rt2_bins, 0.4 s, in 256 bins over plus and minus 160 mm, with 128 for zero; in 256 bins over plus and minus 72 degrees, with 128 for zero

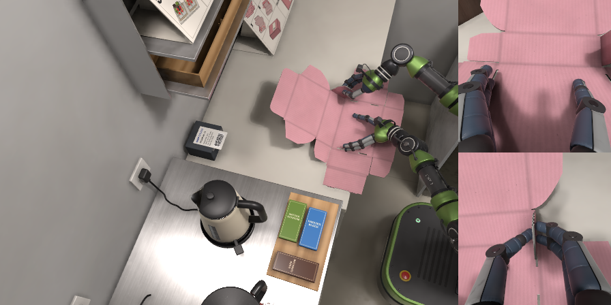R 597 -325 65, 72 5 -69, 7 -100 0, 0, tips 0 -8 145, 12 9 147, -12 8 146. L 531 -184 18, 91 6 -41, 4 -100 -6, 126, tips 0 73 146, 12 -74 147, -12 -74 147. Base. Camera 471 605 1386, 30 -36 -88, -91 -38 -16

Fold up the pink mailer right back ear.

0 129 128 128 128 128 128 209 128 115 128 128 140 128 128 141 129 128 128 128 128 128 128 22 128 129 127 128 128 128 128 128 128 128 128 128
